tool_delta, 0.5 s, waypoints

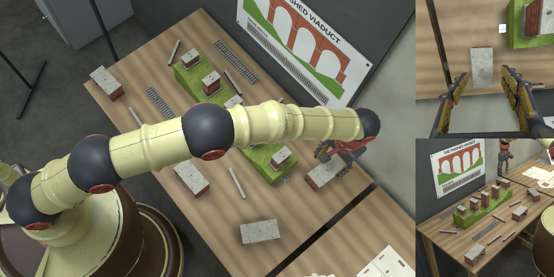R 344 1167 395, -1 100 0, -59 -1 81, 70. Base. Camera 1298, -2 93 38, 100 3 0

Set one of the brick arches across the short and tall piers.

R497493522501499501500 B500500500
